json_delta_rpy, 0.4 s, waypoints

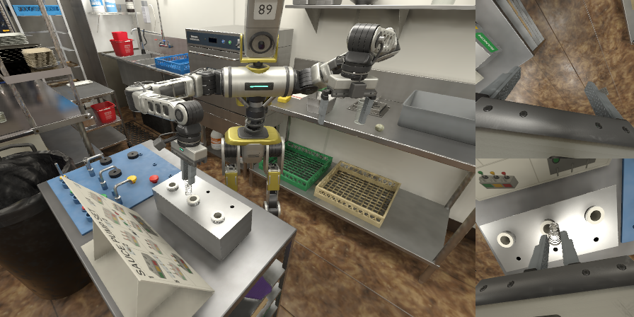R 488 -257 200, 8 -11 -99, -71 -71 3, 21. L 452 199 372, 0 0 -100, 0 100 0, 110. Base. Camera 1055 -130 646, -83 4 -55, 5 100 0

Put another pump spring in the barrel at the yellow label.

{"right": {"position": {"x": 8.5, "y": 14.4, "z": -7.3}, "rotation": {"roll": 0.2, "pitch": -0.2, "yaw": 0.0}, "grip": 0.00}, "left": {"position": {"x": -0.2, "y": -0.3, "z": 0.1}}}
